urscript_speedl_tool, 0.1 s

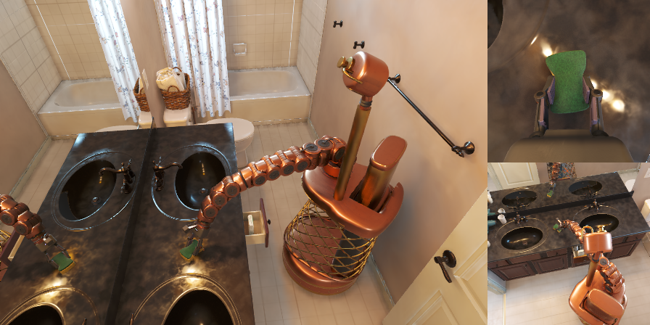R -271 1241 758, -41 80 -44, -70 4 71, 45. Camera 1445, -2 67 74, 100 2 0

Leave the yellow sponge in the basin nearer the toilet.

speedl(in_tool([-0.009, -0.156, 0.010, 0.00, 0.00, 0.00]), a=5)
rq_move(141)
